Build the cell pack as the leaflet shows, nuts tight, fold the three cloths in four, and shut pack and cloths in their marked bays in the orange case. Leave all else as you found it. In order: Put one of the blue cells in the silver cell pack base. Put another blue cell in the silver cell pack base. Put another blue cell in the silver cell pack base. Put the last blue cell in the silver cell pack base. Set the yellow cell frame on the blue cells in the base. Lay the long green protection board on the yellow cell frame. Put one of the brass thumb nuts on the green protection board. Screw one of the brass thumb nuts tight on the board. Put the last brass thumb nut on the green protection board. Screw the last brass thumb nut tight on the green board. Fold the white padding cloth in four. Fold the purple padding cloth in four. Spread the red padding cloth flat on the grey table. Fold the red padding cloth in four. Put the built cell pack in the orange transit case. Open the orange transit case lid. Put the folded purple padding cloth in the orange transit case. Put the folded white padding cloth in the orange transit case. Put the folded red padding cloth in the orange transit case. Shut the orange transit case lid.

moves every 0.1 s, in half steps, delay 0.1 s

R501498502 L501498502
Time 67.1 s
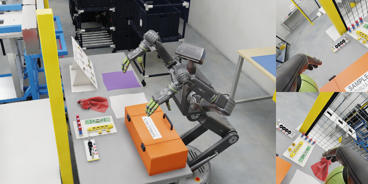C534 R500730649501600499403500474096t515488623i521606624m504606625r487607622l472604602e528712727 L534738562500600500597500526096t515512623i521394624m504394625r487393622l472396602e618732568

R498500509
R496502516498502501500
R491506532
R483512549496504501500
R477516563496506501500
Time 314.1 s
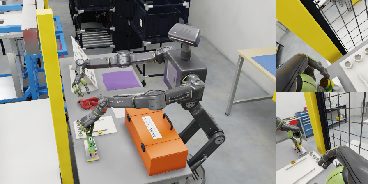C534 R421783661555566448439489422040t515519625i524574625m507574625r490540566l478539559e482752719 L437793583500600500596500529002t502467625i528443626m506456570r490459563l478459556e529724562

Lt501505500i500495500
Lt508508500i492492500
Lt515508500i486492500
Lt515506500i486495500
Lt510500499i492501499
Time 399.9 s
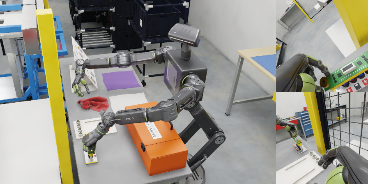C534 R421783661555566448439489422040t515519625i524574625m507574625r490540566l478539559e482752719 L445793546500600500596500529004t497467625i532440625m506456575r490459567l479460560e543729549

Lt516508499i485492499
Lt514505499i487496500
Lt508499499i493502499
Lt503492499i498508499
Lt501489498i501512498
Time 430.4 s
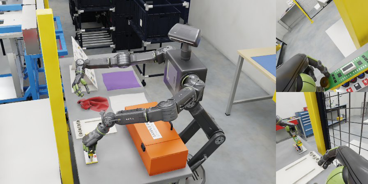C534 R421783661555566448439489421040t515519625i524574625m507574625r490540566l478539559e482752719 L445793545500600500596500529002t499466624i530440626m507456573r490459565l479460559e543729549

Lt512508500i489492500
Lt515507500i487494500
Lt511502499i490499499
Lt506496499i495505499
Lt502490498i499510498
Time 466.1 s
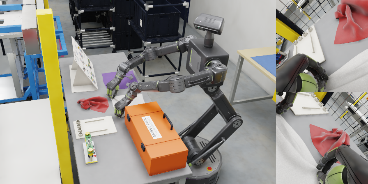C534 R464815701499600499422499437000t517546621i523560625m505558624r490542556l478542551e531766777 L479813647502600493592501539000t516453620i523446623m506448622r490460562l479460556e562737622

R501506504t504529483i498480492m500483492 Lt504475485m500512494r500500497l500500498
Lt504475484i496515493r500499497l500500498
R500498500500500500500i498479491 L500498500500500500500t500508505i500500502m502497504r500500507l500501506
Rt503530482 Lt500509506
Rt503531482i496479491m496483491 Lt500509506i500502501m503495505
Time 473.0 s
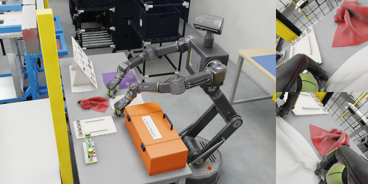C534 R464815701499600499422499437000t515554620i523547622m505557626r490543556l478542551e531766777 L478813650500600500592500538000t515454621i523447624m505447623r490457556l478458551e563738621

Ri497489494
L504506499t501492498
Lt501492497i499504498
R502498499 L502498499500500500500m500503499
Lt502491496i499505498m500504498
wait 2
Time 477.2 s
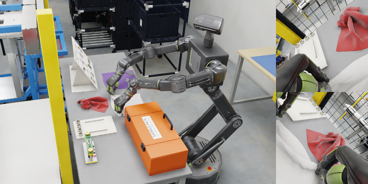C534 R464807700500600499422499437000t515555619i523547622m504558626r490543556l478542551e529763778 L478806649500600500592500538000t514459624i523452625m506450625r490460565l479461559e564734620

Lt501494499r500499498l500499498
Rm500477487 Lr500499498
Lt500496498r500500498
Li501498500m500501499r500500499
Lr500500501l500501501
Lt500495498r500500501
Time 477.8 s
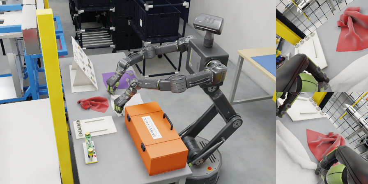C534 R464807700500600499422499437000t516555619i524548622m505558626r490543556l478542551e530763778 L478806649500600500592500538000t514459624i524452625m506450625r490459563l478460557e564734620

Lt500494499i500499500m500502500r500500499l501500499
hold
Lt500495499m500502499r500499498
Lt500497499i501498500m500501499r500499500
Li501497501r500500501l500500501
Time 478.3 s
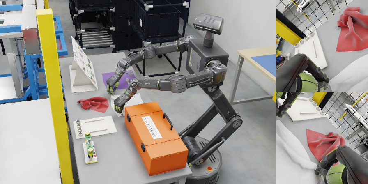C534 R464808700500600499422499437000t516555619i524548622m505558626r490543556l478542551e530763778 L478806649500600500592500538000t514459625i523452625m506450625r490459562l479460556e564734620

L502498501t500498499i502495502m500500499
L504498505500498500500t500500499i501494501m500498500r500500502l500500502
L504498507t500506500i500494500m500493500r500500502
L505496509500498500500t499509500i500491500m500492500r500500502l500500502
L505496511500496500500t500510500i500490499m500490500r500500502
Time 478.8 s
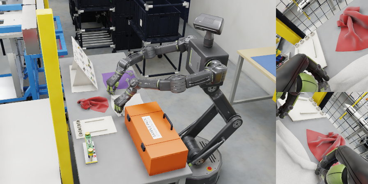C534 R464807700500600499422499437000t516556619i524548622m505558626r490543556l478542551e530763778 L478806650500600500592500539000t515460624i525447626m506447625r490459564l479460558e564734620

L503496511500496500500i500493500r500501501
L505498511500496500500t500506500i499494500m500493500r500501501l500501501
L505498511500496500500t500504500
L505498511500496500500t501505501i499495500m500494501
L505498509500496500500i500496500
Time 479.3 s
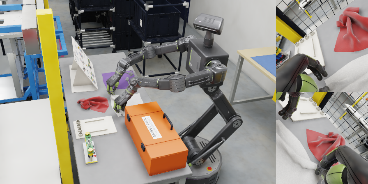C534 R464808700500600499422499437000t516556619i524547622m505558626r490543556l478542551e530763778 L479806653500600500590500543021t514471624i524435626m506435625r490460566l478461560e563734622

L504504507500496500500t500503500m500497500
L504512507
L504516505e495506510
L502518501
L502512499
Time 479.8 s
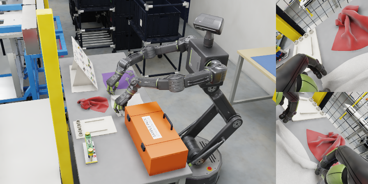C534 R464807700500600499422499437000t516556619i524547622m506558627r490543556l478542551e530763778 L480809655500600500589499545029t515475624i524431626m506431625r490460566l478461560e562735623

hold
hold
L504498501
hold
hold
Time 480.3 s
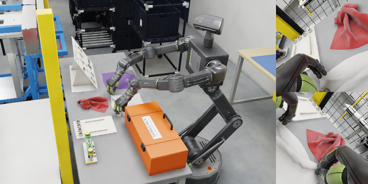C534 R464807700500600499422499437000t516556619i524547622m506558627r490543556l478542551e529763778 L480810655500600500589500545029t515475624i524431626m506431625r490460566l478461560e562736624

L502500499
L502504499
L502510499
L502508501
L502506501
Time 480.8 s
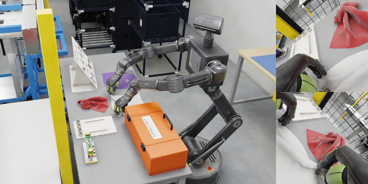C534 R464807701500600499422499437000t516556619i524547622m506558627r490543556l478542551e529763778 L480812655501600500589499545029t515475624i524431626m506431625r490460566l478461560e562737624

L502504501
L502504499
hold
L504506501t501500500i500499500
hold
L504506501500500500500
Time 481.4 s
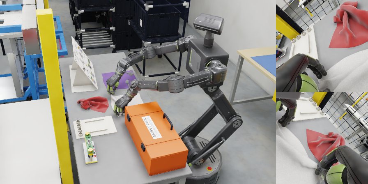C534 R465807700500600499422499437000t516556619i524547622m506558627r490543556l478542551e529763778 L480813655500600500589500545029t515475624i524432625m506431625r490460566l478461560e561738624

Li500499500
hold
Lt501492499i500503499m500503499r500500499l501500499
Lt502485497i499507499m500507498r500500497l501500497
Lt502480495i499509498m500509497
Li499508498m500507498r500500497l501500497
Lt500493498i500505499r500500497l501500497
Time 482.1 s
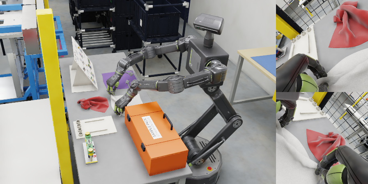C534 R464808700500600499422499437000t516556619i524547622m506558627r490543556l478542551e529763778 L479813655500600500589500545005t516460621i523439623m506439623r490460563l479461557e561738624

Lt499502501i500501501m500501501r500500497
L504502501t499505502i500499501m500499501r500500497l500500498
L504504501t499506502i500499501m500499501r500500497l500500498
L504506501t500505502m500499501r500499498l500499499
Lt500505502i501498502
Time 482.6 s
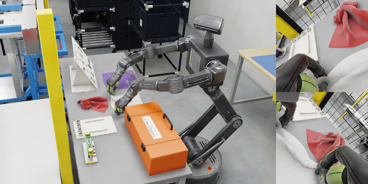C534 R465807701500600499422499437000t516556619i524547622m506558627r490543556l478542551e529763778 L479813655499600500589501545006t515462622i523442623m506440623r491460559l479461553e561738624

Lm500499501r499498501l500499501
Lt500503501i501497501m500498501r499499501
L504508501t500503501i501496501m500498501r500500502l500500501
Lt500505501i501494501m500497501r500502503l500501504
Lt500507501i501493501m500496501r500502504
L504506501m500496501l500500503
Lt500507501i500494501m500496501r500500502l500500502
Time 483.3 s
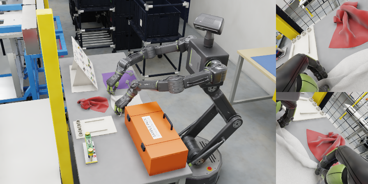C534 R465807701500600499422499437000t516556619i524547622m506558627r490543556l478542551e529763778 L479813655499600500589501545015t515468624i524439624m506438624r490461563l479461558e561738624

Lt500504501
Li500497501m500498501r500499501
L506506498m500498501r500499502
Lt500493499i500501500m500502500r500499501
Lt501485496i499505499m500506498r500499498l501499498
Lt502480494i499508498m500509497r500500497
Lt502485495i499508498r500500497l501499497
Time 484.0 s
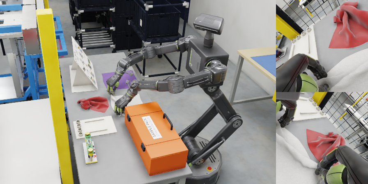C534 R464807701500600499422499437000t516556619i524547622m506558627r490543556l478542551e529763778 L479813655499600500589501545007t516461622i523439624m506439624r490460564l479460558e561738624

Lt501491497m500505499r500500497
Li500505499r500500497l500500498
Lt501492497m499505499r500500497l500500498
L504506501t501491497i499506499m499505498r500500497l500500498
Lt501490496i499506498m499506497l500499498
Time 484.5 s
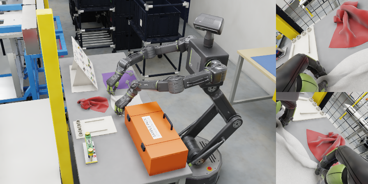C534 R465807700500600499422499437000t516556619i524547622m506558627r490543556l478542551e529763778 L479813655499600500589501545000t516457621i523442624m506443624r490460560l479460554e561738624

Li499507498r500499498l500499498
Lt501489496m500506498l500499498
Lr500499498
Ll500499499
Li499507498m500506497r499499499
Lm500507497
Lr499498499
Lt501488495
hold
hold
hold
L504506501
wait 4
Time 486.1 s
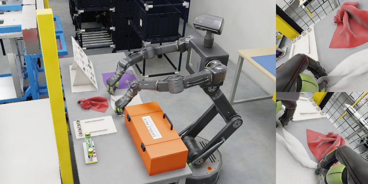C534 R465807700500600499422499437000t516556619i524547622m506558627r490543556l478542551e529763778 L479813655499600500589501545000t517457622i523442624m507443624r490457556l478458551e561738624

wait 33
R502494501 L506502500
R502490501 L506498500499502498500
R504484501 L506490498497502497500i499508497
R509480502 L507482496497502497500
R514478504501502502500 L507474496498502499500
R518478505 L506472494498504499500
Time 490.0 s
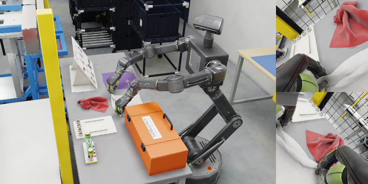C534 R465805701500600499422499437000t516556619i524547622m506558627r490543556l478542551e529762779 L480812654501600499590500544000t517457622i524442625m507444624r490457556l478458551e562737623

R520478504501500502500 L507474496498504499500
R520480504499500502500 L510476497498502499500
R520482504 L512476498496502501500
R520482504498500501500 L517478501
R521480506497498503500 L520478502498502501500
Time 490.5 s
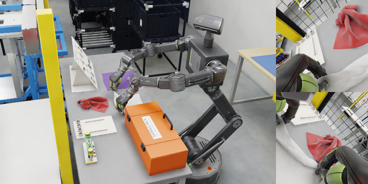C534 R470800702498600499422498438000t516556619i524547622m506558627r490543556l478542551e530761783 L482805653501600496591500542000t517457622i524442625m507444624r490457556l478458551e563733621

R521480506 L520478502497502503500
R521480506499500502500 L520480502497502503500e505484494
R520480504 L520480502e503482497
R520484504499500502500 L518478505498502501500
R523484506 L520480504496502501500
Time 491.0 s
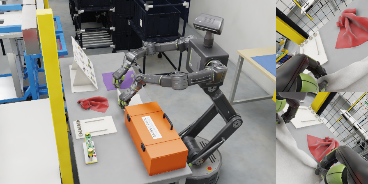C534 R475795703495600497422494437000t516556619i524547622m506558627r490543556l478542551e531760788 L487800654499600494592503540000t517457622i524442625m507444624r490457556l478458551e566728618

R525488507498500501500 L520480502497502503500
R525492507497500503500 L520482502499502502500
R527494506497500503500e506498519 L522484504497502503500
R526494505497500503500 L523486506497502503500
R525494507 L525492507499502502500
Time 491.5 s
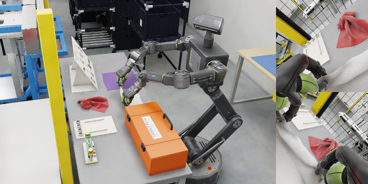C534 R481792705493600494422491438000t516556619i524547622m506558627r490543556l478542551e532760793 L492795654497600491592507538000t517457622i524442625m507444624r490457556l478458551e568725615

R527496506499500502500 L527494506499502502500
R527496506497500503500 L527494506497502505500
R529496506497498503500 L527494506497502505500
R527496506 L527496506497502503500
R527496506499500502500 L527496506497502503500e505490496
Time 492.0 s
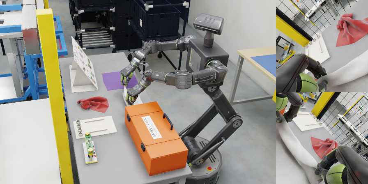C534 R487792707490599492423487438000t516556619i524547622m506558627r490543556l478542551e535762798 L498794656493599489593511536000t517457622i524442625m507444624r490457556l478458551e570724613

R527496506497500503500 L527496506497502503500
R528496508497500503500 L527494506499502502500
R525496507499500502500 L525494507499502504500
R522496504499500502500 L523496506
R516496504 L518498503499502502500
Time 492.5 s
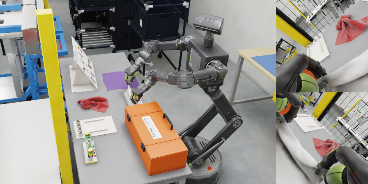C534 R494791708487599490423484438000t516556619i524547622m506558627r490543556l478542551e537763802 L505793658489598487593515534000t517457622i524442625m507444624r490457556l478458551e572722611

R511498503 L511498501
L504498501498500501500
hold
hold
hold
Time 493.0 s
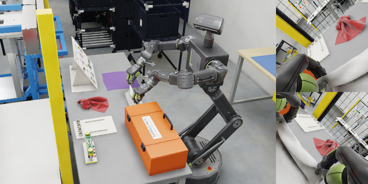C534 R496791709487599489423483438000t516556619i524547622m506558627r490543556l478542551e538763803 L507793658488598486593517533000t517457622i524442625m507444624r490457556l478458551e572722611

hold
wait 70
R504500501499500502500 L504498499
R506502500 L506500500
R507506502 L509504502
R509510502500502500500 L511508501501500502500
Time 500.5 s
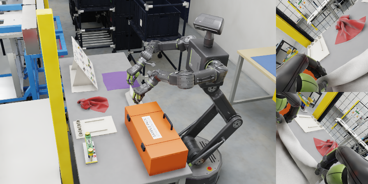C534 R497791709486598489423482438000t516556619i524547622m506558627r490543556l478542551e538764804 L508793658488598486593517533000t517457622i524442625m507444624r490457556l478458551e572722611

R511514503 L511510501499500502500
R513516502499502502500 L513512500499500502500
R513516502 L513512502
R513516502499502502500 L513512500499500502500
R513516502499502502500 L513512500
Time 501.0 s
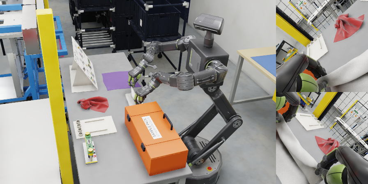C534 R499796710485598488422481440000t516556619i524547622m506558627r490543556l478542551e540766805 L510797659486598485593519533000t517457622i524442625m507444624r490457556l478458551e572724610

R513514502 L513514500501500502500
R511516501498502501500 L511514501e497504503
R509516502 L506514500
R506518500 L504514501
R504518499501500502500 L504516499498500501500
